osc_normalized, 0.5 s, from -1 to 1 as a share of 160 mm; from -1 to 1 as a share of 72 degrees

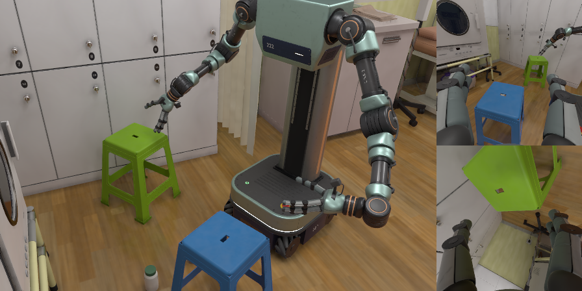R 401 -521 542, 42 -49 -76, 24 87 -43, 126, tips 0 -75 146, 12 74 147, -12 74 147. L 499 358 666, 35 -93 -7, -94 -35 -3, 126, tips 0 75 145, 12 -74 147, -12 -74 147. Camera 1310 834 1391, -60 -60 -53, -72 70 3

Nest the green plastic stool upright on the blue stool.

[0.086, -0.173, -0.426, 0.069, 0.316, 0.164, -1.00, 0.000, 0.000, 0.000, 0.000, 0.000, 0.000, 0.000, 0.000, 0.000, 0.000, 0.000, 0.000, 0.000, 0.000, 0.000, -1.00, 0.000, 0.000, 0.000, 0.000, 0.000, 0.000, 0.000, 0.000, 0.000]
